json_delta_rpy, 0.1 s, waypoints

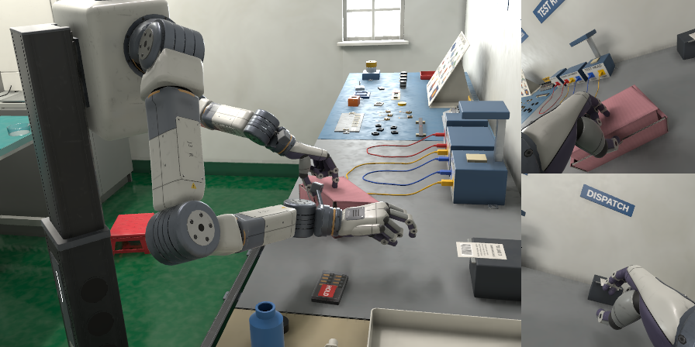R 453 -436 86, 69 -30 -66, 36 -64 67, 35, tips 15 21 125, 24 72 126, 6 71 126, -10 40 66, -21 40 59. L 480 -133 93, 12 -26 -96, -96 22 -18, 26, tips 16 -20 124, 16 -78 126, 6 -44 74, -10 -40 66, -21 -39 59. Base. Camera -353 -1232 657, 48 81 -35, 85 -53 -6

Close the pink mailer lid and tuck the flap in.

{"right": {"position": {"x": 10.5, "y": -21.6, "z": -1.0}, "rotation": {"roll": -4.9, "pitch": 3.2, "yaw": -1.7}, "grip": 0.33, "thumb": {"thumb_x": 0.0, "thumb_y": 1.7, "thumb_z": 0.0}, "index": {"index_x": 0.0, "index_y": -1.9, "index_z": 0.0}, "middle": {"middle_x": 0.0, "middle_y": -1.6, "middle_z": 0.0}, "ring": {"ring_x": 0.0, "ring_y": 0.0, "ring_z": 0.1}, "little": {"little_x": 0.2, "little_y": 0.0, "little_z": 0.0}}, "left": {"position": {"x": -1.4, "y": 3.4, "z": -5.0}, "rotation": {"roll": -0.9, "pitch": 6.2, "yaw": 0.0}, "grip": 0.18, "thumb": {"thumb_x": 0.0, "thumb_y": -4.4, "thumb_z": 0.0}, "index": {"index_x": 0.4, "index_y": 8.5, "index_z": -0.4}, "middle": {"middle_x": 0.0, "middle_y": 0.0, "middle_z": -2.9}, "ring": {"ring_x": 0.0, "ring_y": 0.0, "ring_z": -3.0}, "little": {"little_x": 0.0, "little_y": 0.0, "little_z": -2.5}}, "base": {"forward": 0.3, "left": 0.2, "turn_left": 0.0}}
